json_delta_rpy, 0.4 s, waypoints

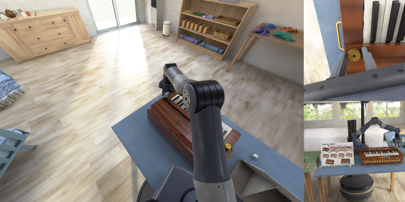R 488 442 175, 1 0 -100, 6 -100 0, 36. Base. Camera 1 201 775, 50 38 -78, 61 -79 0

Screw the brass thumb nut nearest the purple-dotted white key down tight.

{"arm": {"position": {"x": 0.1, "y": 0.7, "z": -0.3}, "rotation": {"roll": -0.1, "pitch": 0.3, "yaw": -0.4}, "grip": 0.00}}
